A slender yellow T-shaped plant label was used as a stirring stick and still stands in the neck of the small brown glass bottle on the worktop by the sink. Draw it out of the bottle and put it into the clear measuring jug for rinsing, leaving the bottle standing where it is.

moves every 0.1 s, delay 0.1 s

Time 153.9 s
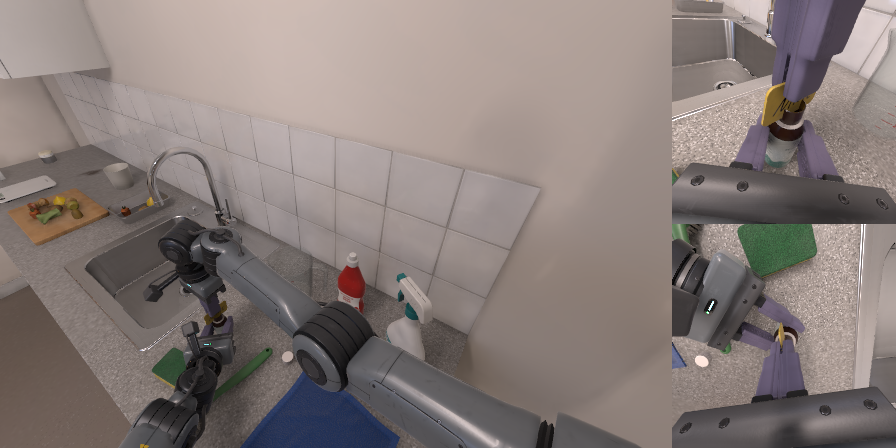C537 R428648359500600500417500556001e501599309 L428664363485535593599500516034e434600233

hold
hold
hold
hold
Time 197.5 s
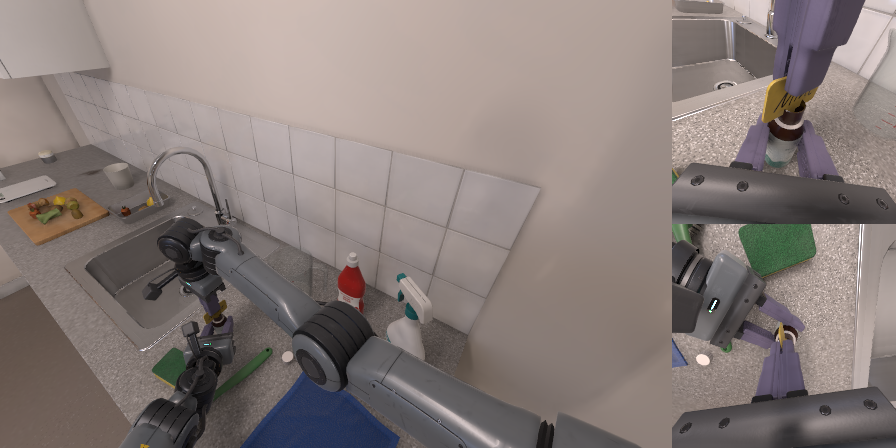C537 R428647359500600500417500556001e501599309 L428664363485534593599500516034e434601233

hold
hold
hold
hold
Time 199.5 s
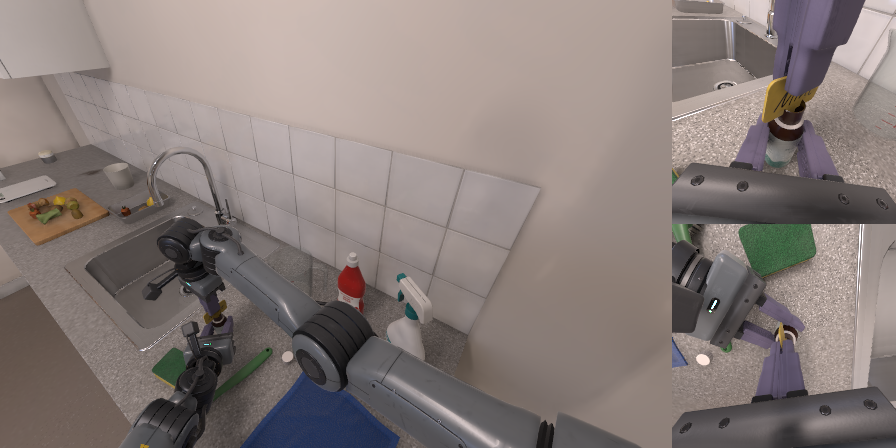C537 R428647359500600500417500556001e501599309 L427664363485534593599500516034e434601233

hold
hold
hold
hold
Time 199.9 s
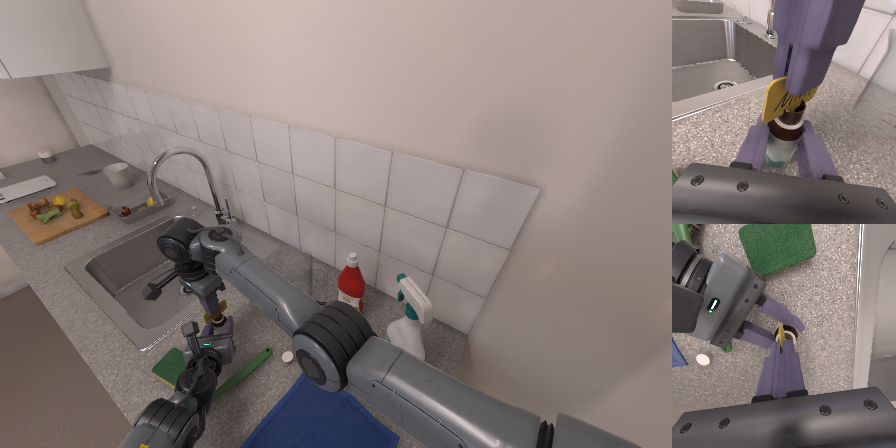C537 R428647359500600500417500556001e501599309 L427664363485534593599500516034e434601233

hold
hold
hold
hold
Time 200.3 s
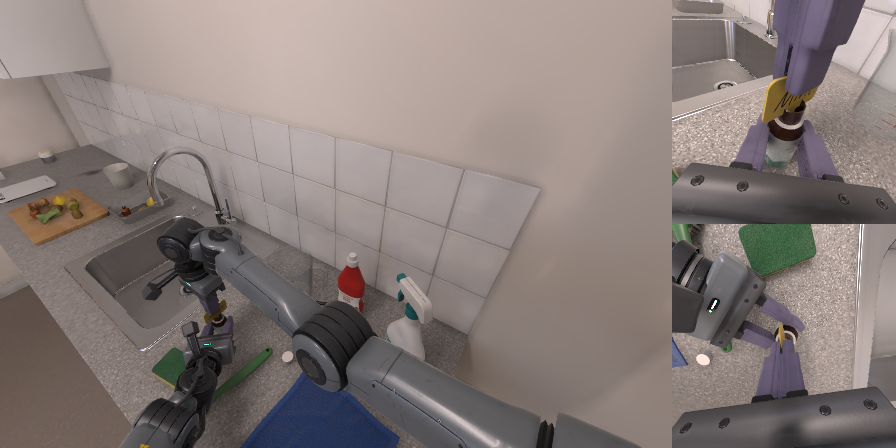C537 R428647359500600500417500556001e501599309 L427664363485534593599500516034e434601233

hold
hold
hold
hold
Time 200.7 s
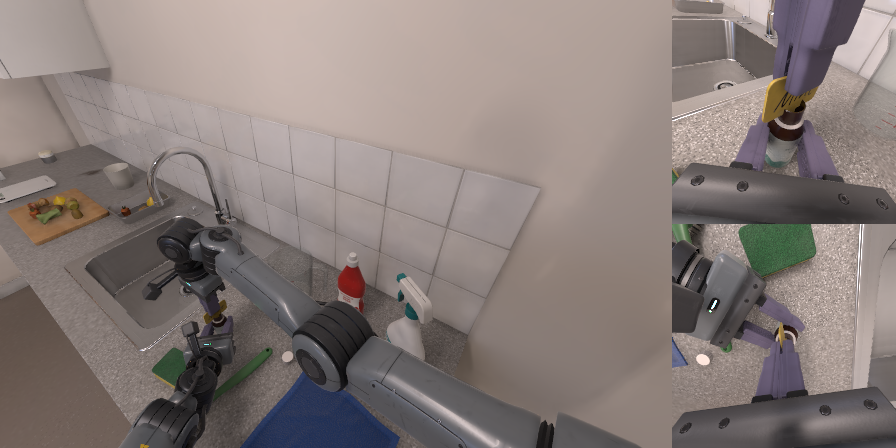C537 R428647359500600500417500556001e501599309 L427664363485534593599500516034e434601233

hold
hold
hold
hold
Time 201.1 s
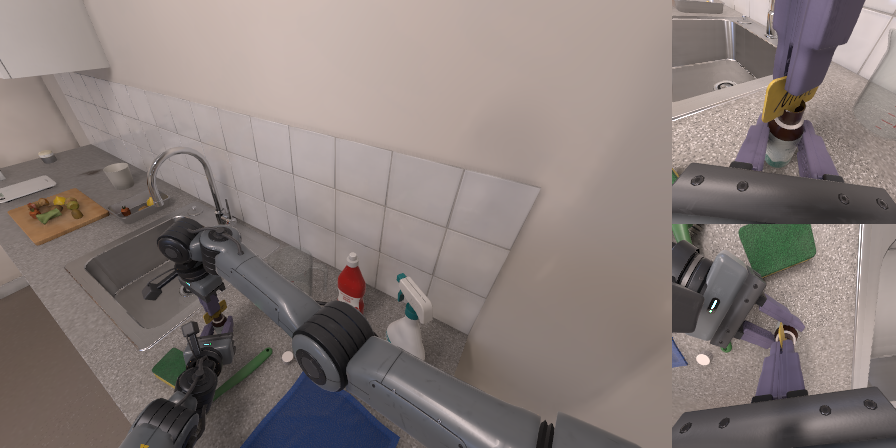C537 R428647359500600500417500556001e501599309 L427664363485534593599500516034e434601233

hold
hold
hold
hold
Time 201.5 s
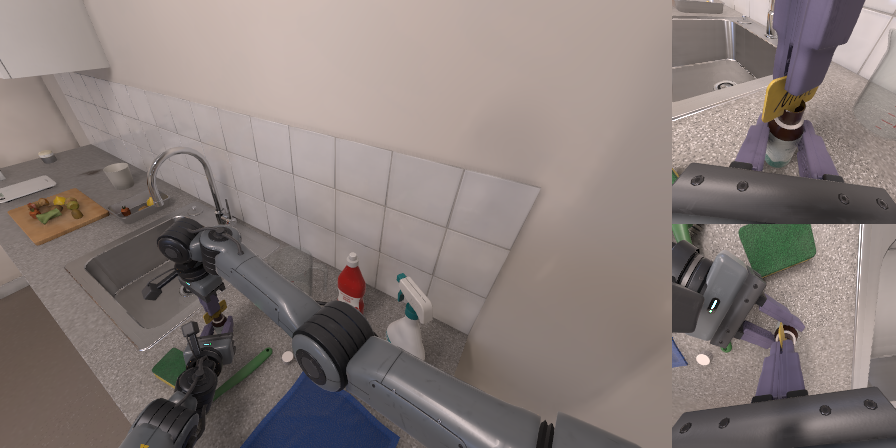C537 R428647359500600500417500556001e501599309 L427664363485534593599500516034e434601233

hold
hold
hold
hold
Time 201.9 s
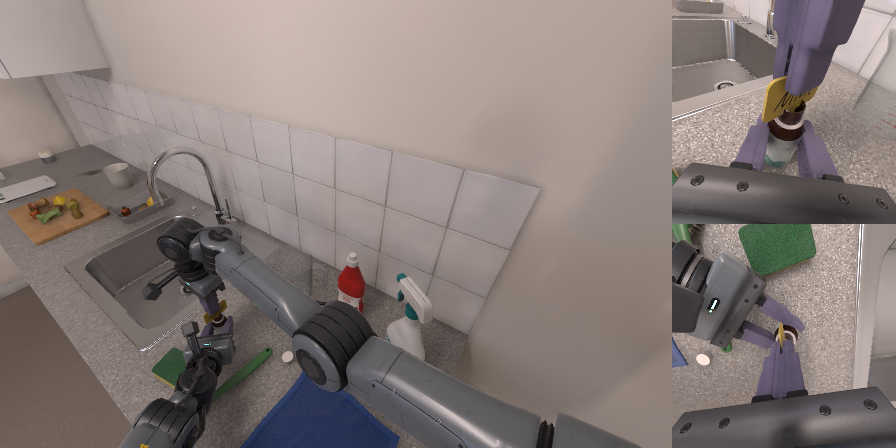C537 R428647359500600500417500556001e501599309 L427664363485534593599500516034e434601233

R500486501
hold
hold
R499486500
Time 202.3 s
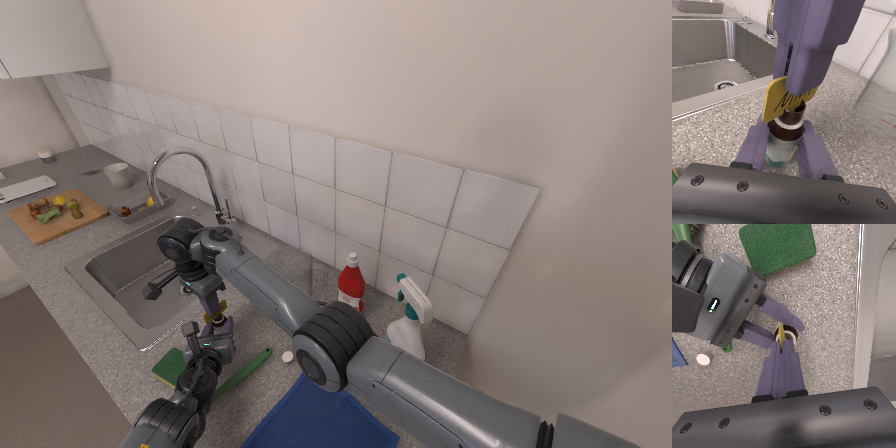C538 R428647359500600500417500556001e501599309 L428664363485534593599500516034e434601233

hold
hold
hold
hold
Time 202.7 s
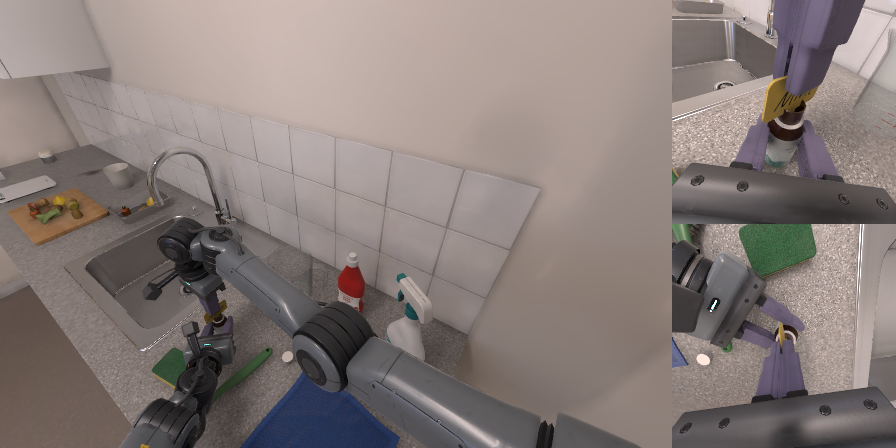C537 R428647359500600500417500556001e501599309 L428664363485534593599500516034e434601233

hold
hold
hold
hold
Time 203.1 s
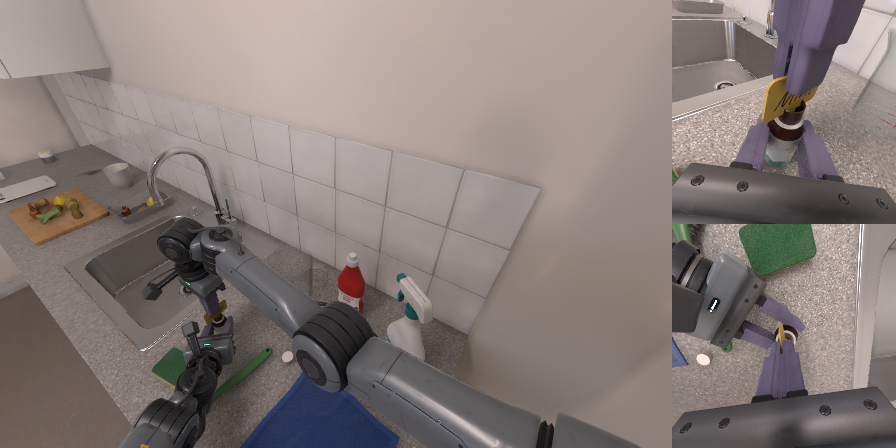C537 R428647359500600500417500556001e501599309 L428664363485534593599500516034e434601233

hold
hold
L500516497
hold
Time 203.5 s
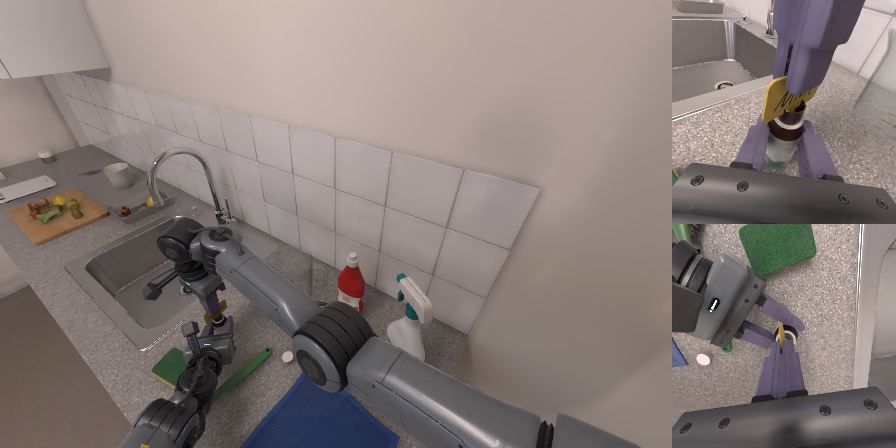C537 R428647359500600500417500556001e501599309 L428664363485534593599500516034e434601233

hold
hold
hold
hold
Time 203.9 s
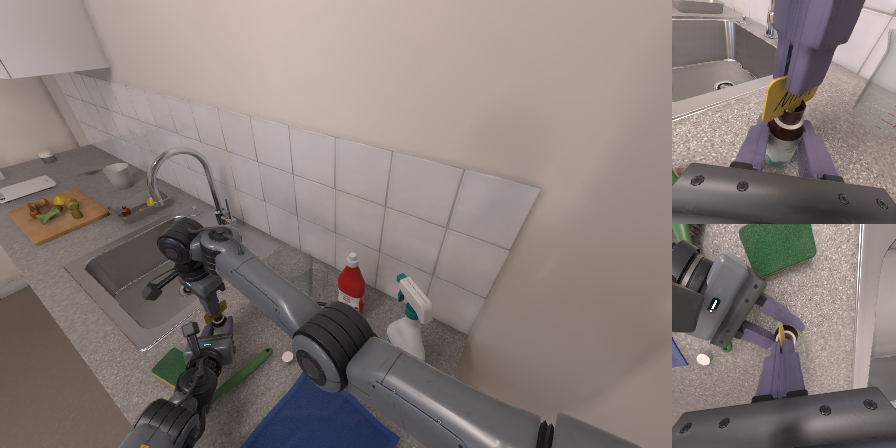C537 R428647358500600500417500556001e501599308 L428664363485534593599500516034e434601233

R499486501
hold
hold
hold
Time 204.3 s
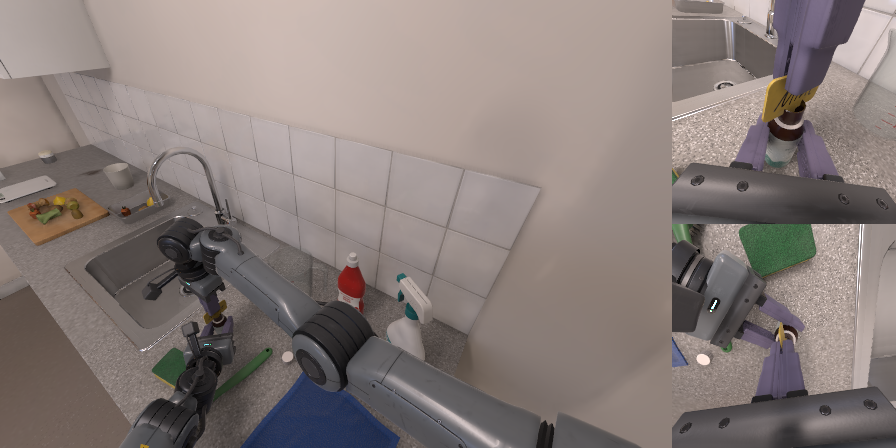C537 R428647359500600500417500556001e501599309 L428664363485534593599500516034e434601233

hold
hold
hold
hold
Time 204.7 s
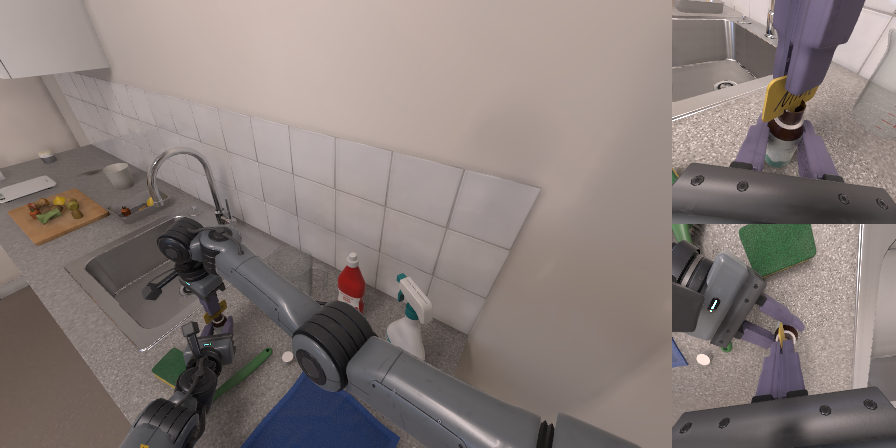C537 R428647359500600500417500556001e501599309 L428664363485534593599500516034e434601233

hold
hold
hold
hold
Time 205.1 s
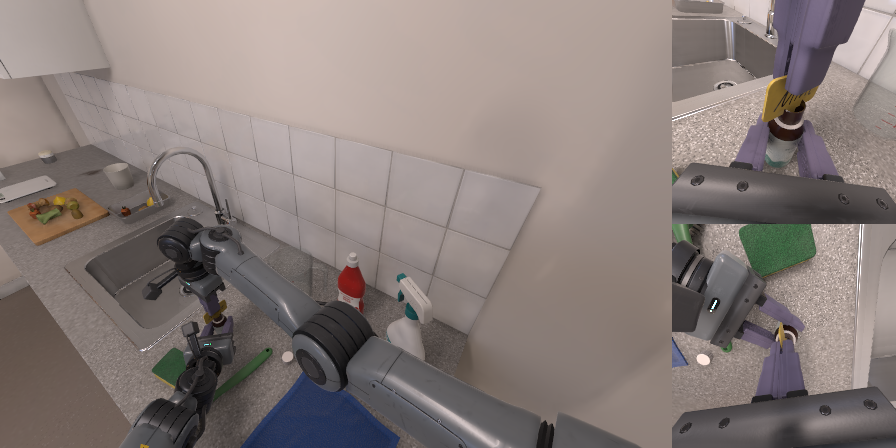C537 R428647359500600500417500556001e501599309 L428664363485534593599500516034e434601233

hold
hold
hold
hold
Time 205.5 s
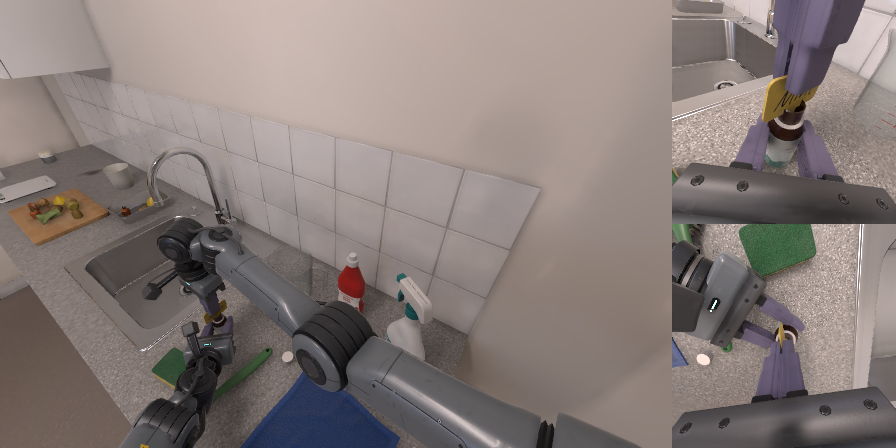C537 R428647359500600500417500556001e501599309 L428664363485534593599500516034e434601233

hold
hold
hold
hold
